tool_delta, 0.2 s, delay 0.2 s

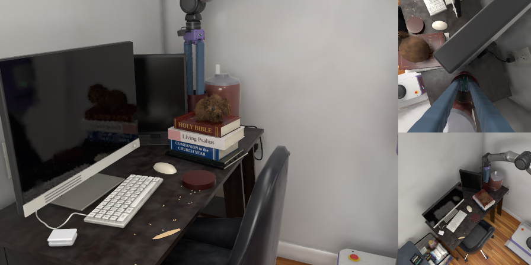R -23 382 1572, 0 100 0, -68 1 74, 19. Camera 1270, 0 32 95, 100 1 0

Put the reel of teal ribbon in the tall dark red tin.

R500501570499500500493
